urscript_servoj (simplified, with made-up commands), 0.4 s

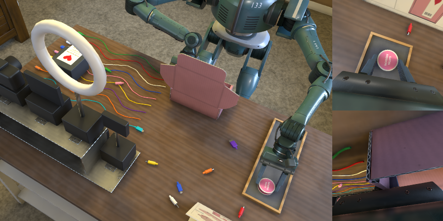R joints 91 38 -100 123 -129 81 -89, 473 -114 29, 58 -2 -82, 2 100 -1, 9. L joints 86 36 -88 49 -102 55 19, 722 353 28, 54 3 -84, 5 -100 0, 56. Torso joints 244. Base. Camera 1312 189 1007, -57 -23 -79, -44 89 6
right: servoj([1.5965, 0.6621, -1.7415, 2.1387, -2.2586, 1.4191, -1.5525])
right: rq_move(234)
left: servoj([1.4949, 0.6247, -1.5434, 0.8472, -1.7841, 0.9680, 0.3330])
left: rq_move(126)
set_torso([0.244])
set_base([0.000, 0.000, 0.0000])

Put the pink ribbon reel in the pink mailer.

right: servoj([1.5968, 0.6611, -1.7423, 2.1392, -2.2600, 1.4212, -1.5516])
right: rq_move(238)
left: servoj([1.5185, 0.6286, -1.5398, 0.8559, -1.7821, 0.9944, 0.3332])
left: rq_move(133)
